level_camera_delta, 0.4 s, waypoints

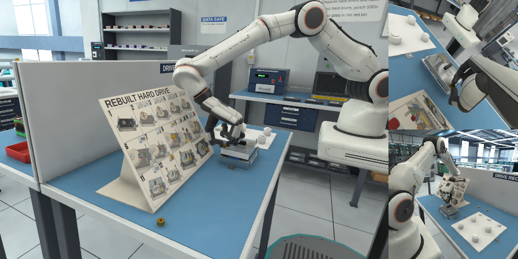R 123 315 775, 3 100 -1, 100 -3 -7, 0, tips 19 51 154, 26 81 156, 9 64 89, -14 61 79, -31 59 72. Base. Camera 369, 1 31 95, 100 -4 0

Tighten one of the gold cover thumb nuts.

R499501502500501500503t500498500i500502500m500500500r500500500l501500500 B500500500
